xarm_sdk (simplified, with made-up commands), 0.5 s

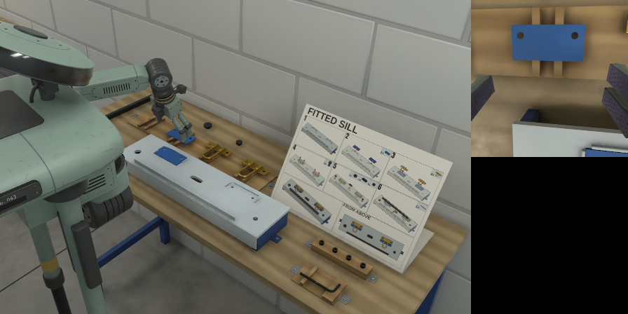R 632 288 74, 25 17 -95, 15 -98 -13, 113. Base. Camera -156 -898 976, 54 60 -59, 75 -67 1
arm.set_servo_cartesian([632.1, 287.8, 74.3, -172.0, -15.5, 6.6])
arm.set_gripper_position(802)
base.move(0.0, 0.0, 0.0)

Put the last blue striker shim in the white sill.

arm.set_servo_cartesian([650.6, 303.6, 28.1, -180.2, 0.0, 8.0])
base.move(-0.1, 0.1, 0.0)
